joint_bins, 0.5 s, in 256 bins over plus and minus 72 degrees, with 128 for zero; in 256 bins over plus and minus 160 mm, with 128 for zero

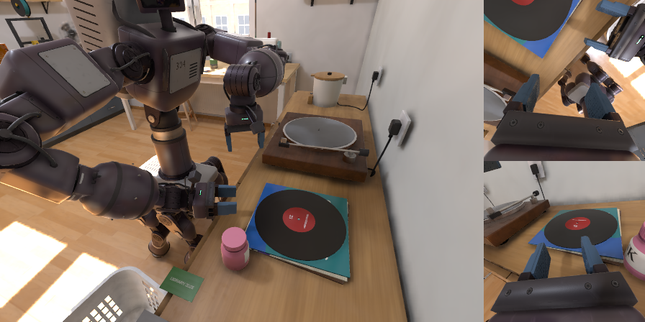R joints 36 86 -76 120 -82 -51 -33, 516 -338 69, 91 42 -7, 42 -91 -1, 54. L joints 100 5 -68 78 -102 95 31, 520 -235 196, 1 0 -100, -88 -48 -1, 78. Torso joints 184. Camera 723 -738 507, -33 76 -57, 93 37 -4

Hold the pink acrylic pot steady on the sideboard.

125 132 128 129 125 126 132 203 128 128 128 128 128 128 128 212 128
